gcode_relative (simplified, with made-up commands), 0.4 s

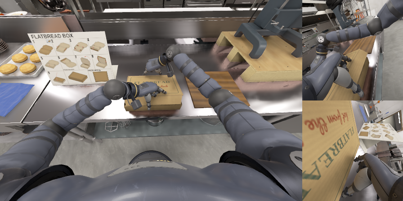R 652 -48 48, 37 -1 -93, 3 100 0, 72, tips 15 -13 123, 15 106 123, 6 44 74, -10 40 66, -21 39 60. L 398 -55 111, -4 -38 -92, -59 76 -29, 71, tips 15 12 123, 15 -104 124, 6 -43 74, -10 -40 66, -22 -40 59. Base. Head -4 57. Camera 120 -5 538, 54 -4 -84, -7 -100 0

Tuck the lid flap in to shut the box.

T1 G91 G1 X-4.0 Y0.5 Z-1.9 A0.0 B0.0 C0.0 S72.2
T2 G91 G1 X3.9 Y-1.0 Z2.5 A-5.5 B-2.8 C-2.6 S72.5
T2 M100 (index) -0.3 -1.0 -0.3
